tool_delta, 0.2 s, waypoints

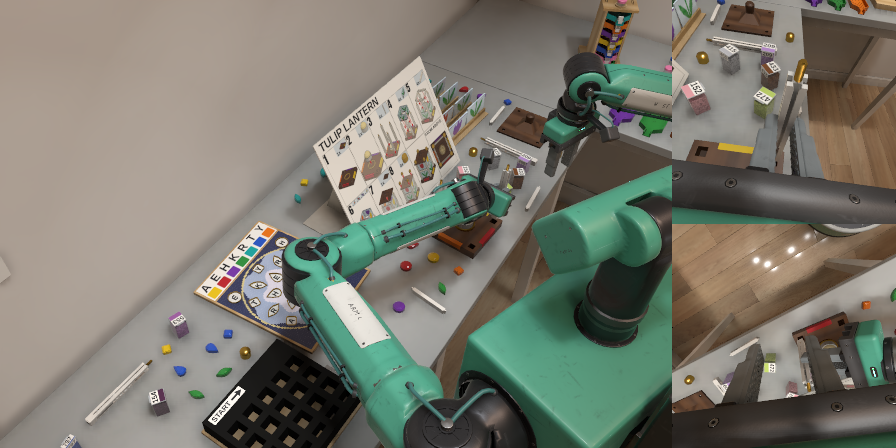R 445 912 1019, 0 100 0, -80 0 -60, 41. L 360 1045 1082, 54 50 68, 78 1 -63, 13. Base. Camera 1176, -1 73 68, 100 1 0

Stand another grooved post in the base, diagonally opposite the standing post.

R500500500 L498499501500500500487 B500500500
